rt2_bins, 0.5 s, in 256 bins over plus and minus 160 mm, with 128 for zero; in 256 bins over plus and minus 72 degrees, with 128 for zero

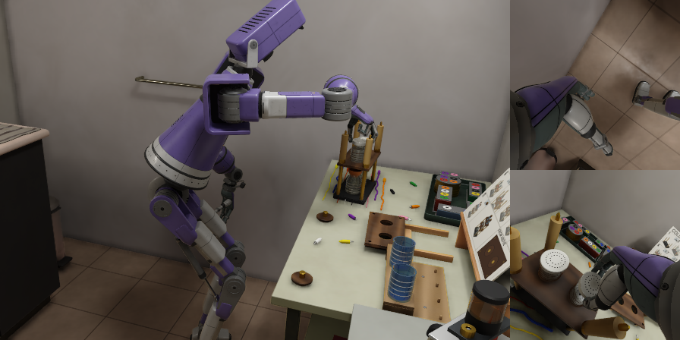R 548 54 990, 0 0 -100, 95 -30 0, 51, tips 15 13 124, 24 80 125, 6 79 125, -10 42 56. L 17 365 485, -53 -61 -59, -30 -52 80, 96, tips 15 12 123, 21 -106 124, 4 -106 125, -13 -107 122. Base. Camera 71 -1608 1512, 5 93 -37, 100 -3 5

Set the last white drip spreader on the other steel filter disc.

0 127 128 116 128 128 128 158 128 128 128 128 128 128 128 128 128 128 128 128 128 128 128 128 128 128 0 128 128 128 128 128 128 128 128 128 128 128 128 128 128 128
